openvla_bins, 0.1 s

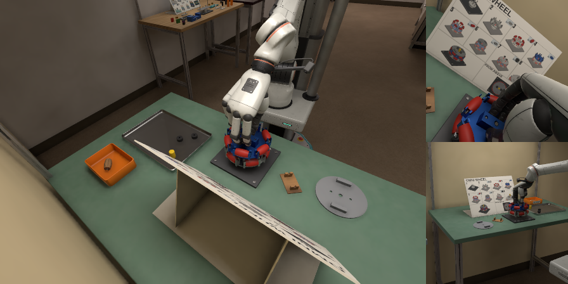R 110 -17 644, 4 71 70, -63 56 -54, 16, tips 21 47 176, 33 84 178, 9 85 178, -14 61 79, -31 60 72. Camera 555, -5 -71 -71

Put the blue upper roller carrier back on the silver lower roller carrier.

128 130 130 128 128 128 2 128 128 128 128 128 128 128 128 128 128 128 128 128 128 128
